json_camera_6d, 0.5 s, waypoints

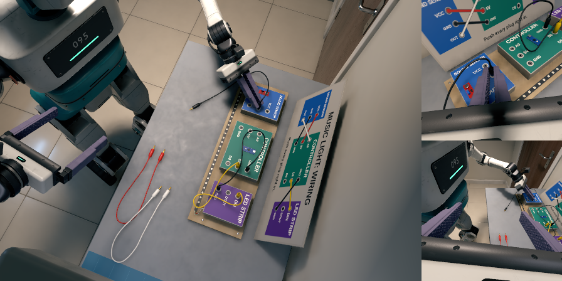R -307 -29 768, 41 -54 73, 86 49 -13, 128. L 156 -126 1122, 50 79 36, -77 59 -24, 10. Camera 1071, 2 -35 -94
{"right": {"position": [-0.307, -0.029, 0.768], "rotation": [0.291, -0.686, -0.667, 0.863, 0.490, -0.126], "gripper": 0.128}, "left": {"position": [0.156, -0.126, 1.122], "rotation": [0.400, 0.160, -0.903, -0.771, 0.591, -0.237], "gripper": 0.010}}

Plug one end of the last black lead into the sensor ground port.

{"right": {"position": [-0.307, -0.029, 0.768], "rotation": [0.291, -0.686, -0.667, 0.863, 0.490, -0.127], "gripper": 0.128}, "left": {"position": [0.156, -0.126, 1.122], "rotation": [0.404, 0.171, -0.899, -0.771, 0.593, -0.233], "gripper": 0.023}}
